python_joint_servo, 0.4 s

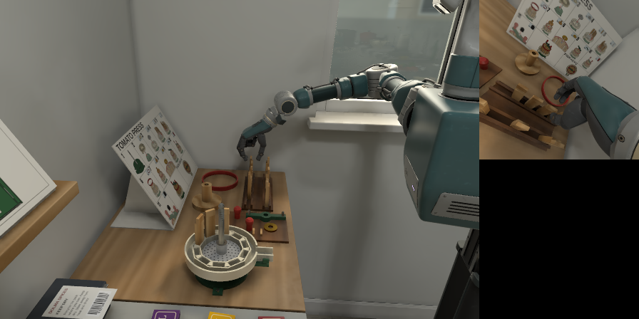R joints 100 83 -114 102 81 -39 12, 520 -384 125, 0 0 -100, 98 21 0, 29, tips 15 25 125, 24 69 125, 7 69 125, -10 40 66, -22 39 60. Torso joints 698. Base. Camera 292 682 609, 23 -88 -42, -97 -26 2
arm.servo_j([1.750, 1.447, -1.998, 1.787, 1.410, -0.683, 0.203])
arm.gripper.move(0.029)
arm.move_thumb(0.015, 0.025, 0.125)
arm.move_index(0.024, 0.069, 0.125)
arm.move_middle(0.007, 0.069, 0.125)
arm.move_ring(-0.010, 0.040, 0.066)
arm.move_little(-0.022, 0.039, 0.060)
torso.move(0.698)
base.move(0.000, 0.000, 0.000)

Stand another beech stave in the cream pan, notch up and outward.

arm.servo_j([1.692, 1.423, -2.018, 1.770, 1.361, -0.616, 0.241])
arm.gripper.move(0.016)
arm.move_thumb(0.015, 0.032, 0.125)
arm.move_index(0.024, 0.062, 0.125)
arm.move_middle(0.007, 0.063, 0.125)
arm.move_little(-0.021, 0.039, 0.060)
